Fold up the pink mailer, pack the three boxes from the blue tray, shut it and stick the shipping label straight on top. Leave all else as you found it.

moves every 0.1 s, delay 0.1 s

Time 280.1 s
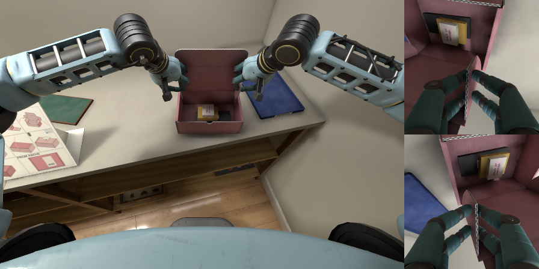C559 R535591357472580553405468499000t519495631i519509632m481509631r481494630e614557285 L484591356528580553406533500000t519506631i519491632m481491631r481506630e400553293 E500558

R502511487516491508500t500504499m500493497r500502500 L498511487517509492500i500509496m500507497
R502512487517491507500t500503499i500491496 L498512487517509493500r500497499
R502513487517491506500r500501500 L498513487517509494500t500497499e480520474
R502514487517490504500m500493497 L498514487517510496500i500509496e483523474
R502515488517490503500i500491496 L498515488518510497500e485525473
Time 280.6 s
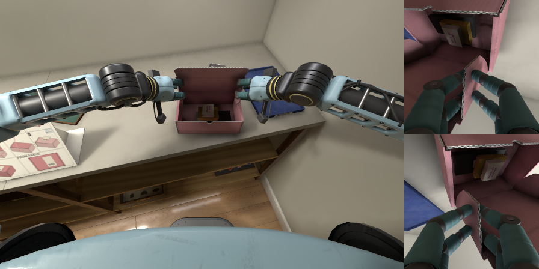C559 R536596352456561566411462477000t519494631i519510632m481510631r481493630e622561271 L483596351543561566411539522000t519506631i519490632m481491631r481507630e390561281 E500558

R502515489518490503500 L497515489518510497500e489525473
R501513490514492502500 L498513491515508498500e491520477
R501508493508495501500 L499508494r500497499
R500503497503498501500
hold
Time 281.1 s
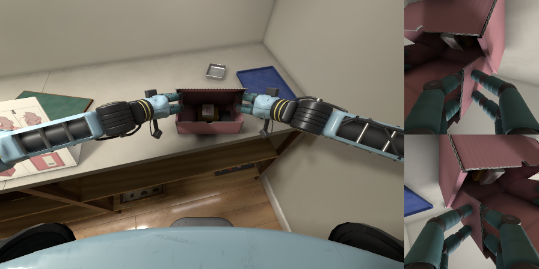C558 R537601349448548571415466461000t519494631i519510632m481510632r481493630e625562264 L483601348551547572414535538000t519506631i519490632m481490632r481507630e387569273 E500558

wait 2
Rt500501500i500495498m500496498r500501500
Rt500499500i500499500m500499500r500499500
Rt500498500i500502500m500502500r500498500
Rt500496500i500504500m500504500r500495500
Rt500488500i500509499m500510499r500488501
Rt500479500i500515499m500517499r500480501
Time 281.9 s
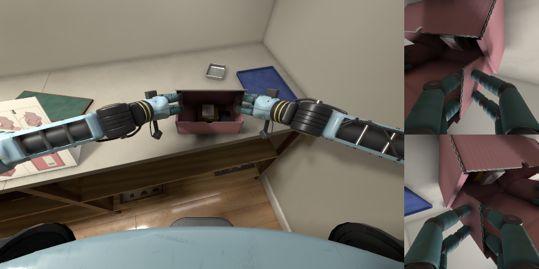C558 R537601349448547571415465461015t519485631i519517632m481517632r481485631e625563264 L483601348551547572414535538000t519506631i519490632m481490632r481507630e387569273 E500558

Rt500479499i500511498m500511499r500486500
Rt500489500i500506499
Rt500499501m500501500r500498500
Rt500504501
hold
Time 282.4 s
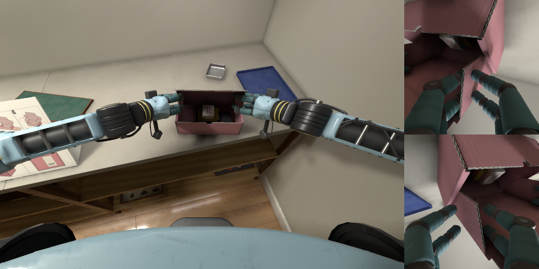C558 R537601349448547571415465461036t519473631i519525631m481526631r481474631e625563264 L483601348551547572414535538000t519506631i519490632m481490632r481507630e387569273 E500558

Rm500499500
R500496494
R500490484
R505486478
R514486478
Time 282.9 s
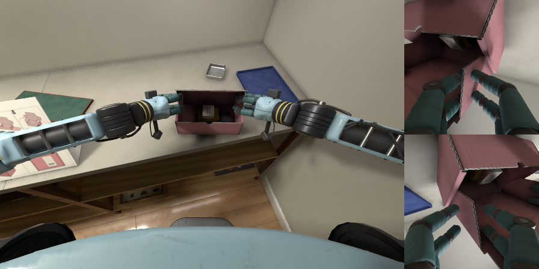C559 R537598345448547571415465461035t519474631i519525631m481525631r481474631e627560261 L483601348551547572414535538000t519506631i519490632m481490632r481507630e387569273 E500558

R521488483502498498500
R524487488506493493500
R520485491511487487500
R514480493517480481500
R509478494520475477500
